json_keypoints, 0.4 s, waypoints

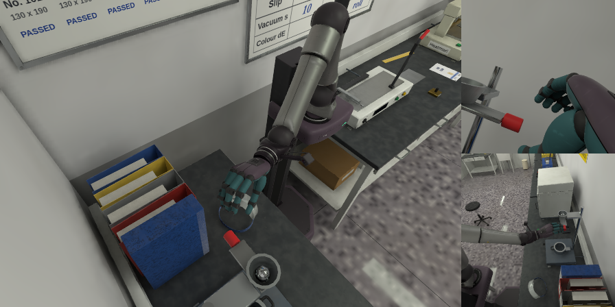R 306 -593 1386, 39 -71 -59, -1 -64 77, 64, tips 15 8 125, 21 86 125, 4 87 125, -12 87 122, -28 89 109. Camera 565 -825 1999, -52 39 -76, 60 80 0
{"arm": {"points": [259.2, -508.4, 1456.9, 306.7, -566.4, 1354.3, 305.7, -620.2, 1418.4], "thumb": [15.0, 7.9, 124.5], "index": [21.0, 86.3, 125.3], "middle": [4.0, 86.8, 125.4], "ring": [-12.4, 86.8, 121.7], "little": [-27.6, 89.1, 109.3]}}

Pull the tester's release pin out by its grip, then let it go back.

{"arm": {"points": [282.9, -544.9, 1437.0, 331.1, -607.9, 1340.7, 329.6, -651.9, 1392.9], "thumb": [15.0, 15.5, 124.6], "index": [21.0, 78.5, 125.3], "middle": [4.1, 77.8, 125.4], "ring": [-12.4, 78.0, 121.8], "little": [-27.5, 80.3, 109.2]}}
